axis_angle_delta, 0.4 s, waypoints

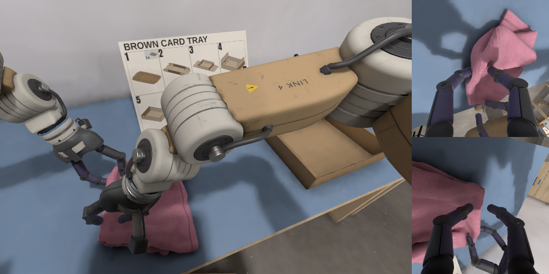R 251 190 875, -4 59 -80, -28 76 58, 26, tips 0 -21 146, 0 21 147. L 363 233 854, -5 -34 -94, 33 -90 30, 26, tips 0 22 146, 0 -21 147. Base. Head 0 45. Camera 117 3 1244, 70 0 -71, 0 -100 0

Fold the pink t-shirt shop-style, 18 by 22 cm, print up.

right position: 1.4 -3.8 3.7; rotation: -0.98 0.01 0.19 3.4; gripper: 2.7; thumb: 0.0 -0.1 0.0; index: 0.0 0.0 0.0
left position: 0.0 1.0 3.7; rotation: 0.32 0.14 0.94 7.4; gripper: 2.9; thumb: 0.0 0.1 0.0; index: 0.0 -0.1 0.0
base: 0.0 0.0 0.0
